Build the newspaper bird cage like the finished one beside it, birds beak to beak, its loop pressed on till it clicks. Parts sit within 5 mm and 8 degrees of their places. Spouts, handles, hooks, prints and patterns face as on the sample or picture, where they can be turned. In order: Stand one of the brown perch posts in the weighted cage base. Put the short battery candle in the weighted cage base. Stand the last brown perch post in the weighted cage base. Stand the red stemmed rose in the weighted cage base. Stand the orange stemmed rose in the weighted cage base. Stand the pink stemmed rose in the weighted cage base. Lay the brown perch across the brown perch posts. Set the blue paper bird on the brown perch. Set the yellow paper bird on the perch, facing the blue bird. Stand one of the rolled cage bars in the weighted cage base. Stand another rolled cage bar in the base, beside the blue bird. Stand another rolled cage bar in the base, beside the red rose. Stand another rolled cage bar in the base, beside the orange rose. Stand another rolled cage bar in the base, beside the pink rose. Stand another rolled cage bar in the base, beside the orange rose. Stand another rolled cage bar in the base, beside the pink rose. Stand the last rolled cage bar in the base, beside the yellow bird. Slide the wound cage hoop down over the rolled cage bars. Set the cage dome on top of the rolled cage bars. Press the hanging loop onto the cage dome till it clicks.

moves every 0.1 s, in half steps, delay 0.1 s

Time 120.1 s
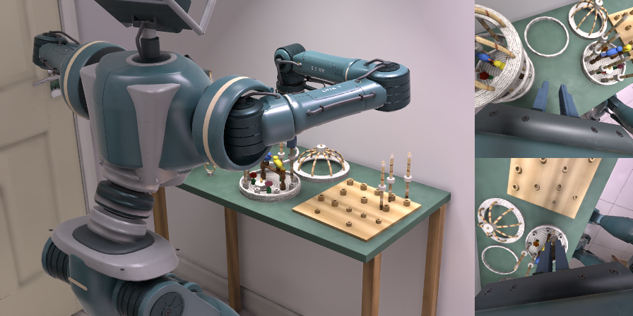C524 R517683664500600500479500402007e569626608 L475694712554584509516500401021e373634720

R423512500
R443520501
R467524501
R486522498
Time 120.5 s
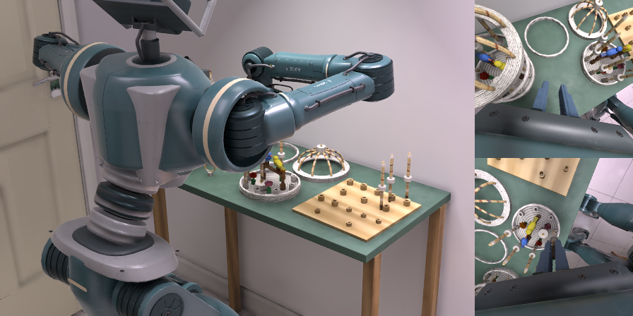C524 R505686664500600500479500402007e564626617 L475694712554584509516500401021e373635719

R496512499502500501500
R500504500
hold
hold
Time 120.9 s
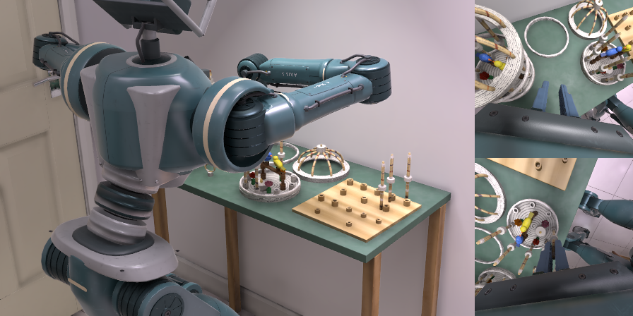C524 R504688664499600501479501402007e564627617 L475694712554584509516500401021e373635719

R500504500
R502506501
R502508501
R500508500
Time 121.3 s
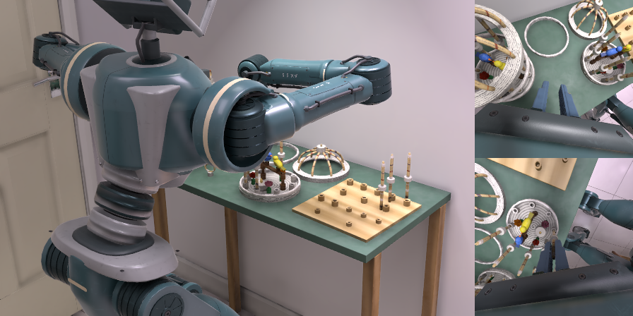C524 R504689664499600501479501402007e564628617 L475694712554584509516500401021e373635719

R500512500
R500516500
R500520500
R500522500
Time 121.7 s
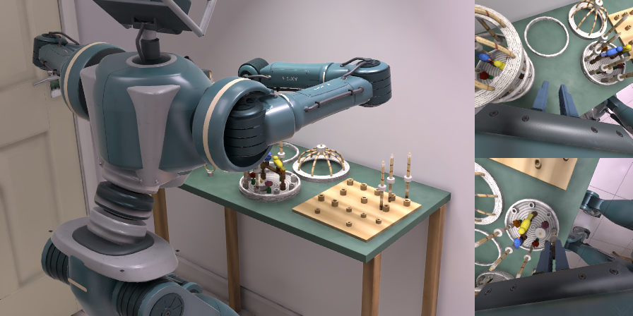C524 R504692664499600501479501402007e564629618 L475694712554584509516500401021e373635719

R500522500
R500516500
hold
R500516500
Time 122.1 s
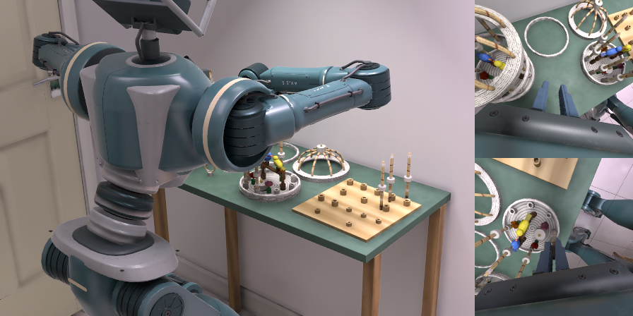C524 R504694664499600501479501402007e564630618 L475694712554584509516500401021e373635719

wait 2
R501508498
R501502498500500500510
R500500500
hold
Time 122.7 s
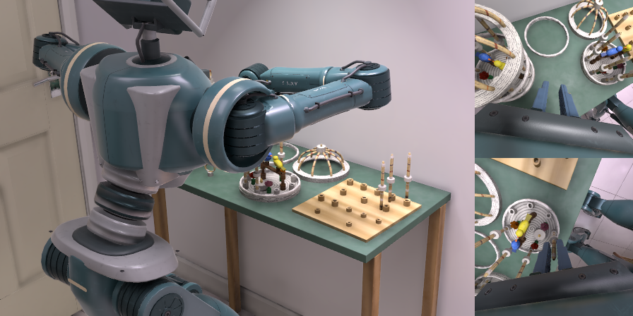C524 R504694664500600501479501402017e564630618 L475694712554584509516500401021e373635719

hold
hold
hold
R500480500
R500460500
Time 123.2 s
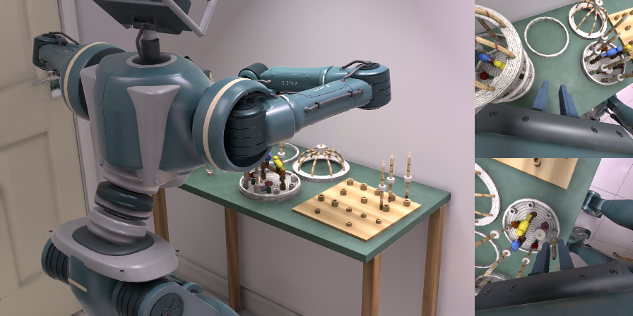C524 R504691664499600501479501402017e564629618 L475694712554584509516500401021e373635719

R500452500
R504452498
R522462493
R544474486
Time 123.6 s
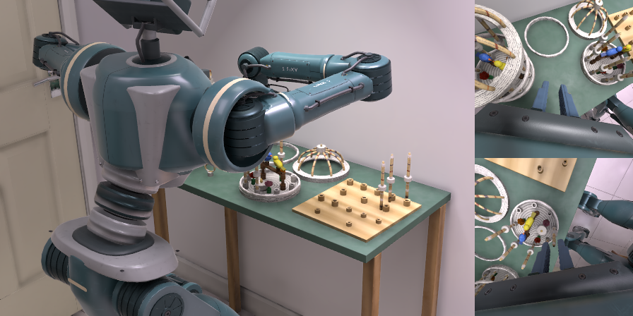C524 R506682664500600501479501402017e565624615 L475694712554584509516500401021e373635719

R571486477
R592490471
R603496468e534502410
R604500466e528502407
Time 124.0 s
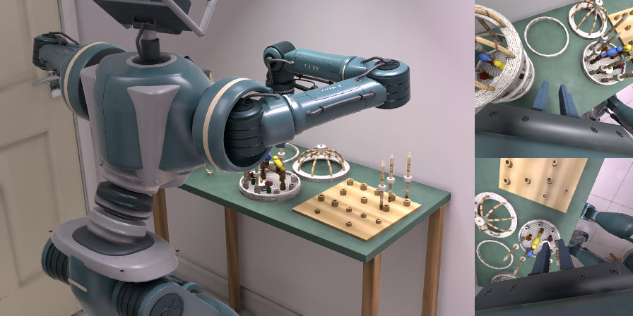C524 R528680657499600501479501402017e572625598 L475694712554584508516500401021e373634719

R604500466
R603500468
R604500469498500499500
R606500467
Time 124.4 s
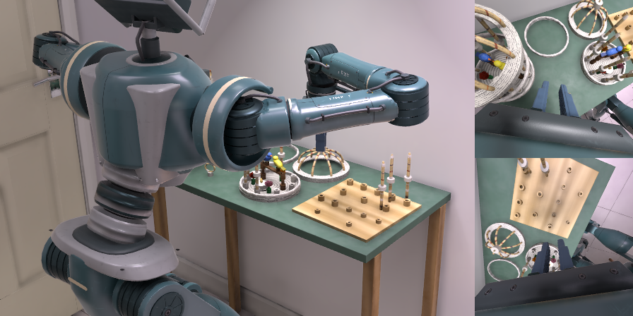C524 R551680650500600501479501402017e575626579 L475694712554584508516500401021e373634719

R604502466
R600502468
R587504473e497500458
R572508478
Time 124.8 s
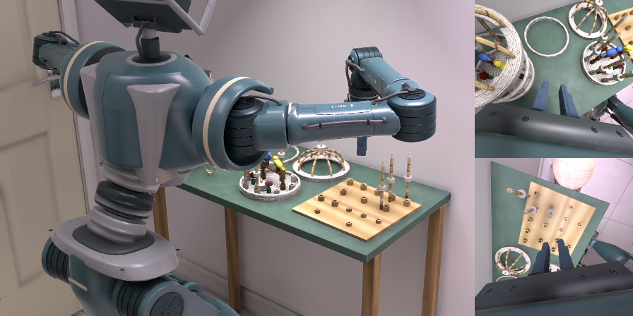C524 R572680643500600501479501402017e575628568 L475694712554584509516500401021e373634719

R550510485
R529512491
R514506496
hold
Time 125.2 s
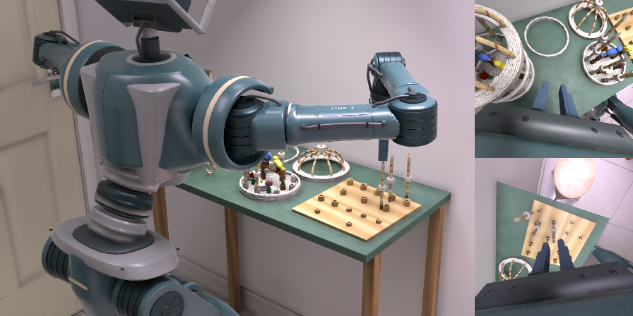C524 R577682641500600501479501402017e575629565 L475694712554584509516500401021e373634720

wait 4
R499500502
hold
hold
hold
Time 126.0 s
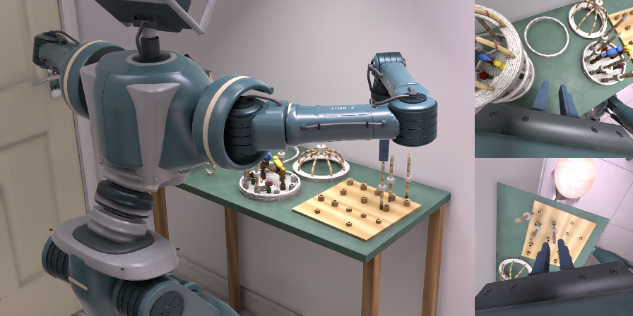C524 R577682642500600501479501402017e575629565 L475694712554584509516500401021e373634720

R500510500
R500520500
R500530500
R500534500
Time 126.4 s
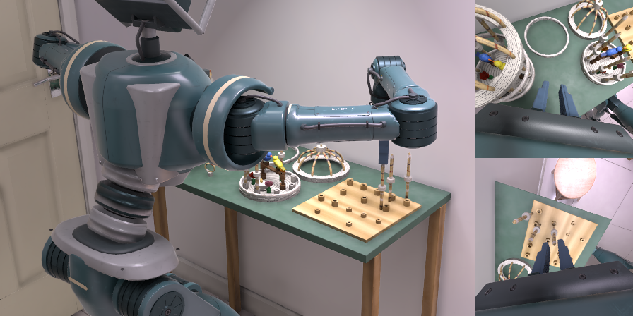C524 R577686642500600501479501402017e575630565 L475694712554584509516500401021e373634720

R500534500
R498532499
R500524500
R500516500
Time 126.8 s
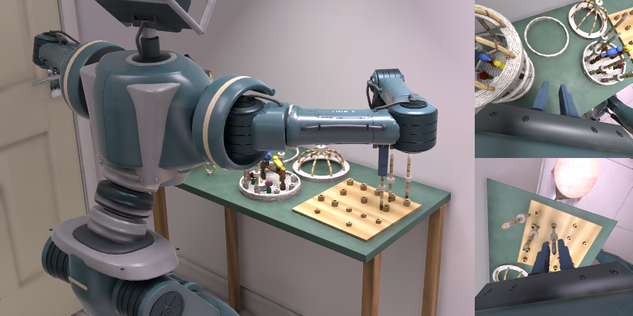C524 R577693642500600501479501402017e575633566 L475694712554584509516500401021e373634720

R500508500
hold
hold
R500500500500500500490
hold
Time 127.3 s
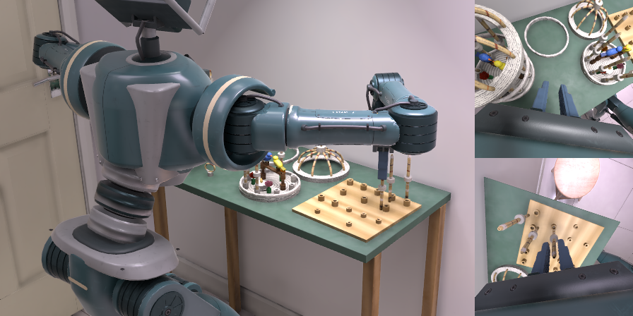C524 R577694642500600501479501402012e575633566 L475694712554584509516500401021e373634720

hold
hold
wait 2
R500486500
R497470503
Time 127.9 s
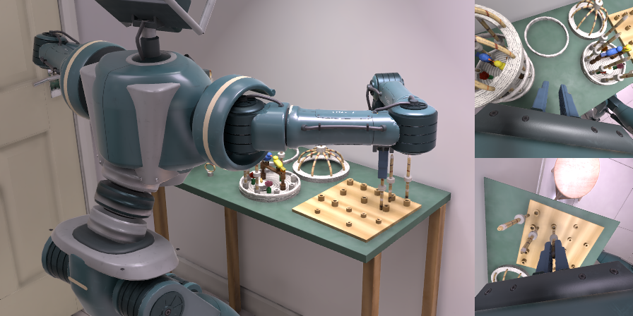C524 R577693642500600501479501402007e575633566 L475694712554584509516500401021e373634720

R489468509
R479476518
R457482534
R438486550e503486551
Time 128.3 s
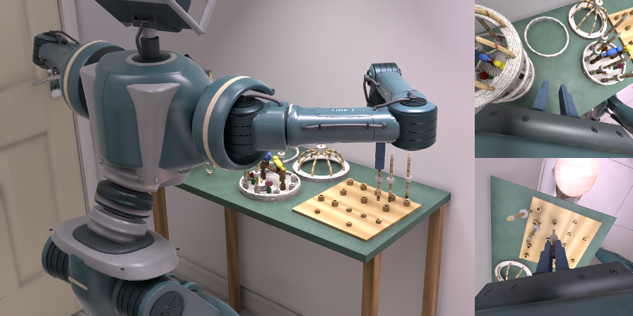C524 R574688645500600501479501402007e576631570 L475694712554584509516500401021e373634720

R427490559
R423494563
R422498565
R423498563
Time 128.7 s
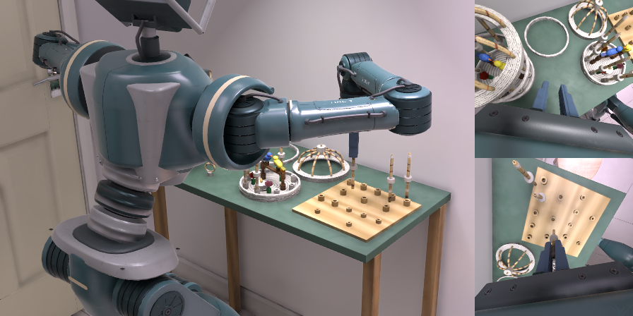C524 R557686658500600500479500402007e575629586 L475694712554584509516500401021e373634720

R423498563
R423498563
R425500562e473490580
R429502557e470490574
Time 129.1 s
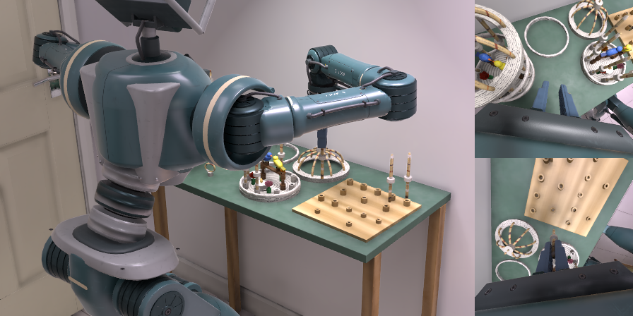C524 R538685673500600500479500402007e570628605 L475694712554584509516500401021e373634720

R442504548e474500557
R456506536
R473510522
R488514511
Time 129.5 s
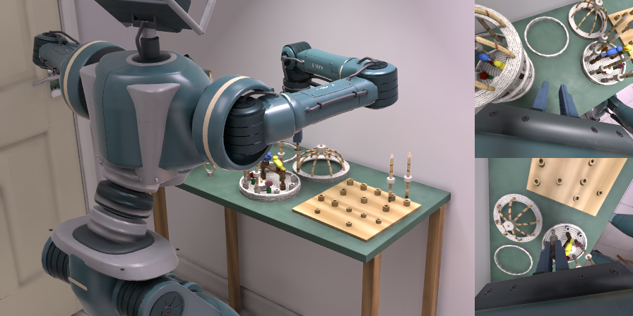C524 R528686681500600500479500402007e565628615 L475694712554584509516500401021e373634720

R496510505502500501500
hold
hold
hold
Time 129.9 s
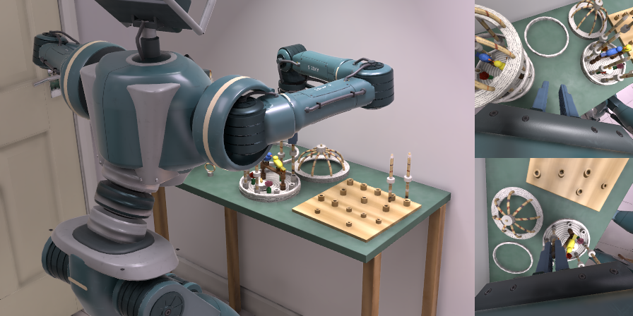C524 R527688682499600501479501402007e565629616 L475694712554584509516500401021e373634720

hold
hold
R501500498
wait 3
R500504500
R501506498
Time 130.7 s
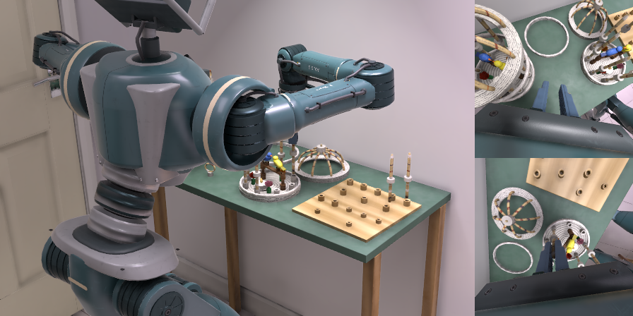C524 R527688682499600501479501402007e565629615 L475694712554584509516500401021e373634719

R501508498
R500508500
R500512500
R500516500
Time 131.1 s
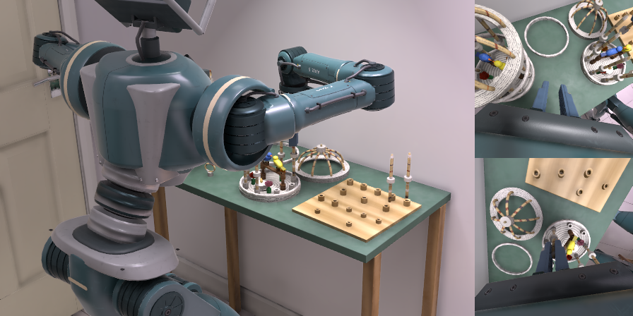C524 R527690682499600501479501402007e565630615 L475694712554584509516500401021e373634719

R500520500
R500524500
R500522500
R500516500
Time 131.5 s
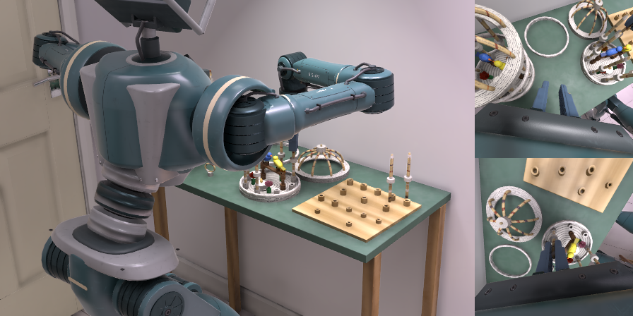C524 R527694682499600501479501402007e565632615 L475694712554584509516500401021e373634720

hold
hold
R500508500
R500502500500500500511
hold
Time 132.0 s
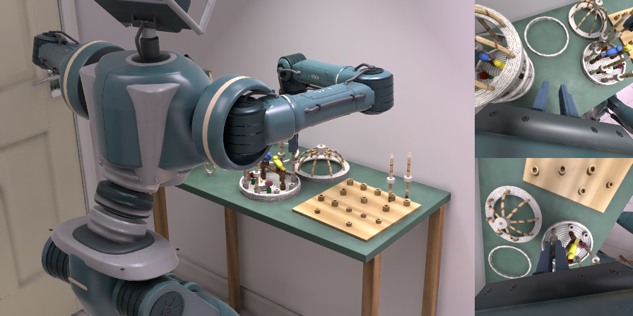C524 R527694682500600501479501402008e565632616 L475694712554584509516500401021e373634720

R500498500
hold
hold
hold
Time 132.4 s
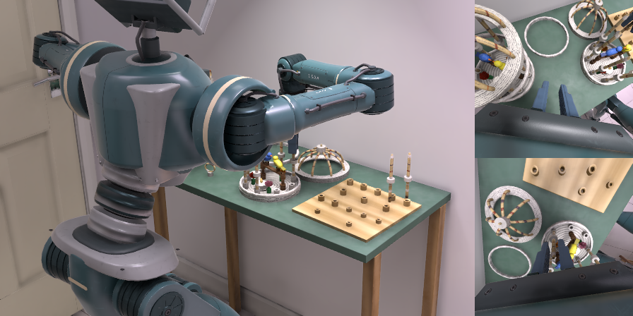C524 R527694682500600501479501402018e565632616 L475694712554584509516500401021e373634720

R500482500
R500462500
R500450500
R503450497
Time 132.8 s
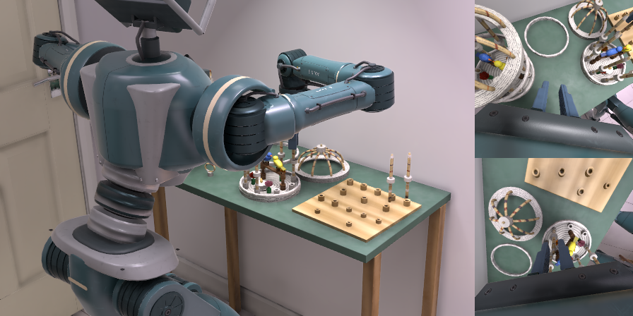C524 R527687682500600501479501402018e565629615 L475694712554584509516500401021e373634719

R519462490
R540476479
R566486464
R585490452
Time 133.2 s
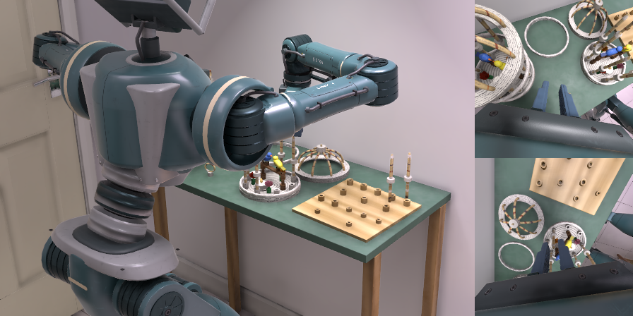C524 R534681678500600501479501402018e569626608 L475694712554584508516500401021e373634719

R593496448
R596498448
R596500448
R596500448e513498434
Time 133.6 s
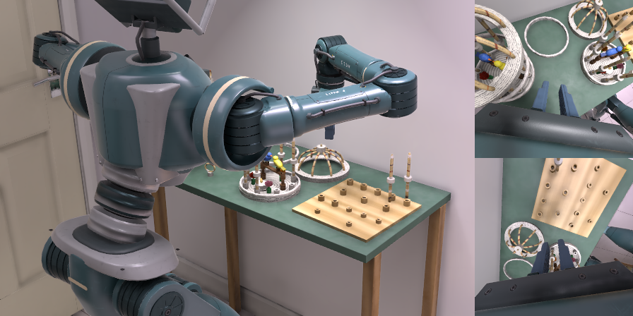C524 R555680667500600501479501402018e574627591 L475694712554584508516500401021e373634719

R594502447498500499500
R592502450
R581506456
R567508463
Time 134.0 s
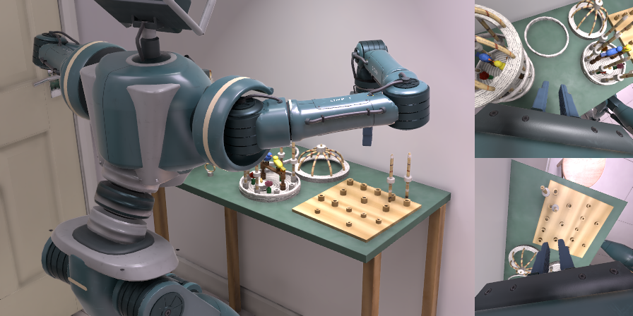C524 R577680655500600501479501402018e576628579 L475694712554584509516500401021e373634719

R546510474
R526510485
R511508494
R504502498
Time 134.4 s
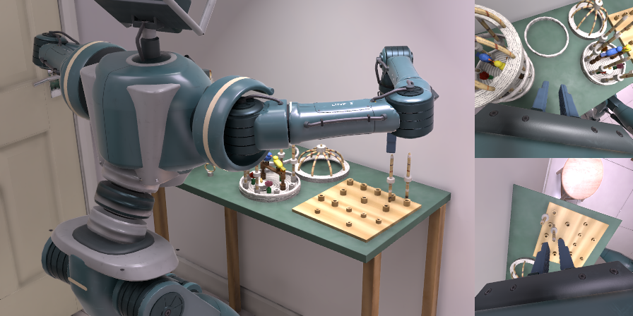C524 R584682651500600501479501402018e576629575 L475694712554584509516500401021e373634719

hold
hold
hold
hold
R500510500
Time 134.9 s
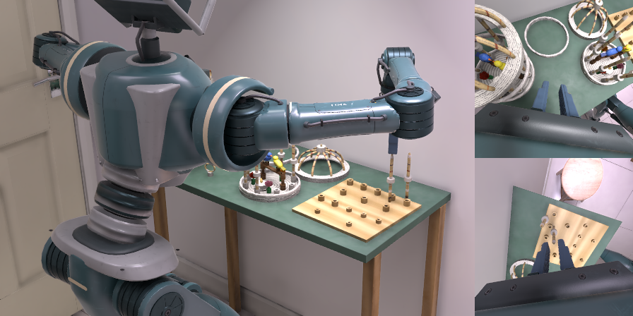C524 R584682651500600501479501402018e576629575 L475694712554584509516500401021e373634719

R499522502
R500530500
R500534500
R500534500
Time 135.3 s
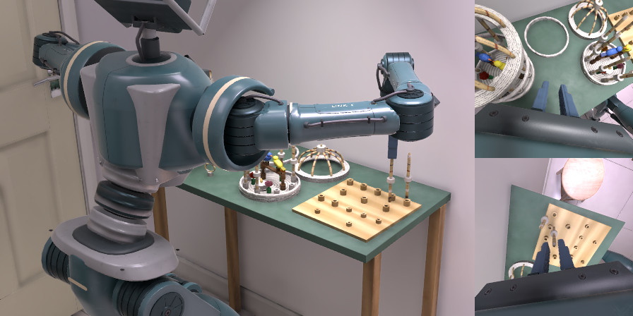C524 R584687651500600501479501402018e576631575 L475694712554584509516500401021e373634719

R500530500
R500524500
R500518500
R500510500
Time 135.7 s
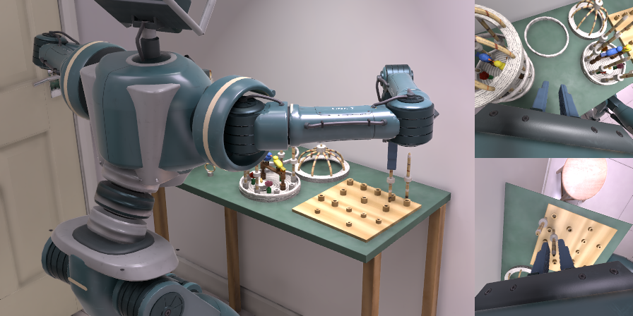C524 R584694651500600501479501402018e576634575 L475694712554584509516500401021e373634719

hold
hold
R500500500500500500490
hold
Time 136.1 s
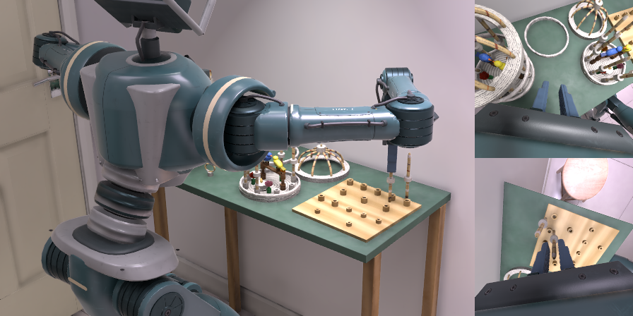C524 R584694651500600501479501402008e576634575 L475694712554584509516500401021e373634719

hold
hold
R500500500500500500497
hold
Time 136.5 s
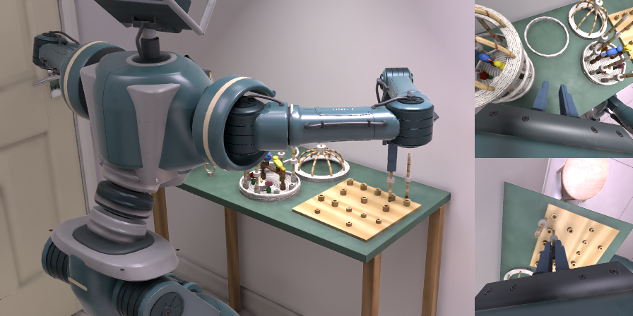C524 R584694651500600501479501402006e576634575 L475694712554584509516500401021e373634719

hold
R500484500
R497470500
R485468502
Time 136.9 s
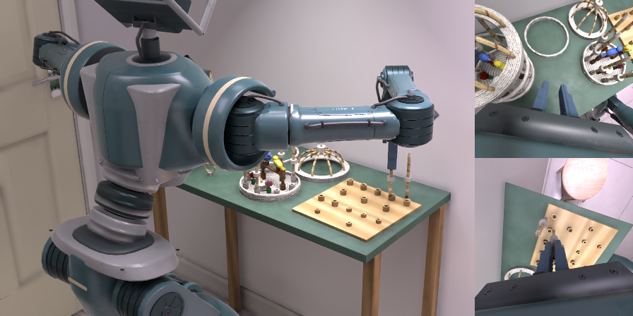C524 R584691651500600501479501402006e576633575 L475694712554584509516500401021e373634719

R468476506e500486503
R440482511e499484510
R415488516
R400492517
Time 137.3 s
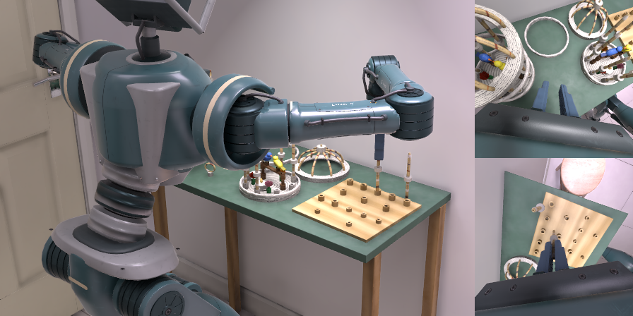C524 R571687653501600501479501402006e576630577 L475694712554584508516500401021e373634720

R396494518
R396496518
R396498518
R396498516
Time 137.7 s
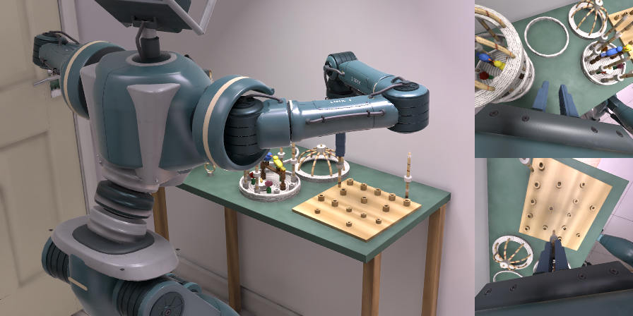C524 R548686657501600501479501402006e575629586 L475694712554584509516500401021e373634720

R398498517
R399500518e485492566
R403502516e480492568
R419504514e481496558
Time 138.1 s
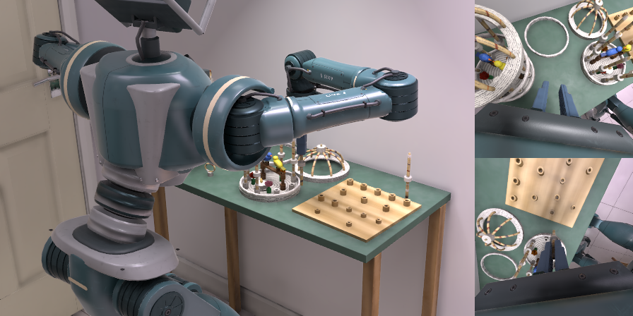C524 R523686661500600501479501402006e572628600 L475694712554584509516500401021e373634720

R438506510
R462510507
R480512504
R493510502
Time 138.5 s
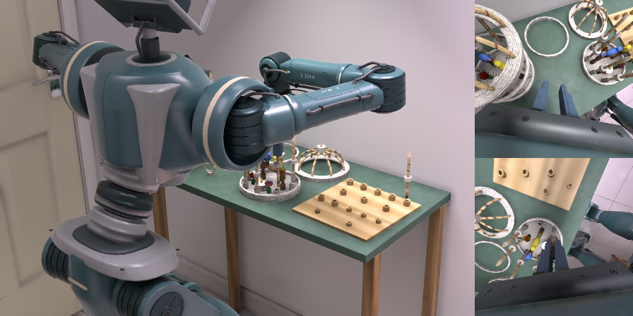C524 R516688662500600501479501402006e569629608 L475694712554584509516500401021e373634719

hold
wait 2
R500502500
R500506500
R500508500
